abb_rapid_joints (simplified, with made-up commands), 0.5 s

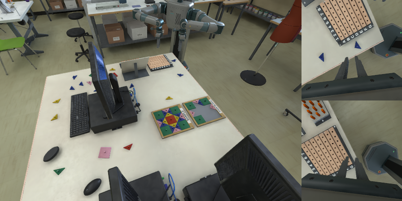R joints 93 14 -91 102 -88 89 -21, 541 27 128, 1 -1 -100, -94 -33 -1, 26. L joints 95 55 -86 115 96 -96 3, 540 299 178, 0 0 -100, -84 -55 0, 26. Torso joints 590. Base. Camera 1869 848 959, -53 -37 -76, -57 82 0
T_ROB_R: MoveAbsJ [92.8,13.7,-91.4,102.3,-88.2,88.8,-20.7], v10, fine, tool0;
T_ROB_R: g_MoveTo 25.6;
T_ROB_L: MoveAbsJ [94.6,54.9,-85.7,114.7,95.7,-96.0,3.5], v10, fine, tool0;
T_ROB_L: g_MoveTo 25.6;
Set_torso [589.8];
Set_base [0.0,0.0,0.0];

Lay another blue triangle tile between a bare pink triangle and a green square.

T_ROB_R: MoveAbsJ [92.8,13.8,-91.4,102.3,-88.2,88.8,-20.8], v300, fine, tool0;
T_ROB_L: MoveAbsJ [94.6,54.8,-85.7,114.7,95.7,-96.1,3.5], v300, fine, tool0;
Set_base [83.2,-89.1,2.0];
